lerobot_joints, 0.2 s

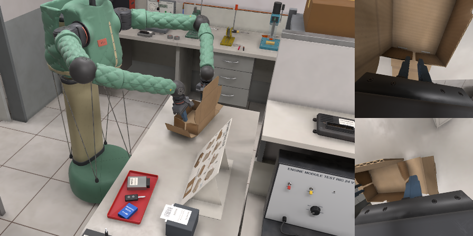R joints 99 39 -116 104 86 -52 65, 804 -112 135, 19 22 -96, 4 -98 -22, 0. L joints 87 44 -105 103 83 -73 -30, 766 196 81, 1 0 -100, -100 0 -1, 21. Torso joints 783. Base. Camera 1569 -1508 1180, -42 72 -55, 85 53 4
{"right_j1.pos": 98.9, "right_j2.pos": 38.6, "right_j3.pos": -116.4, "right_j4.pos": 103.7, "right_j5.pos": 86.4, "right_j6.pos": -51.7, "right_j7.pos": 64.7, "right_grip.pos": 0, "left_j1.pos": 86.9, "left_j2.pos": 43.9, "left_j3.pos": -105.3, "left_j4.pos": 102.8, "left_j5.pos": 82.9, "left_j6.pos": -73.1, "left_j7.pos": -29.7, "left_grip.pos": 19, "t1.pos": 782.8, "forward.pos": 0.0, "left.pos": 0.0, "turn_left.pos": 0.0}

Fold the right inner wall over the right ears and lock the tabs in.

{"right_j1.pos": 97.4, "right_j2.pos": 44.1, "right_j3.pos": -113.6, "right_j4.pos": 103.6, "right_j5.pos": 95.5, "right_j6.pos": -50.7, "right_j7.pos": 54.8, "right_grip.pos": 0, "left_j1.pos": 86.4, "left_j2.pos": 43.7, "left_j3.pos": -105.6, "left_j4.pos": 102.5, "left_j5.pos": 82.7, "left_j6.pos": -72.7, "left_j7.pos": -29.7, "left_grip.pos": 22, "t1.pos": 781.1, "forward.pos": 0.0, "left.pos": 0.0, "turn_left.pos": 0.0}
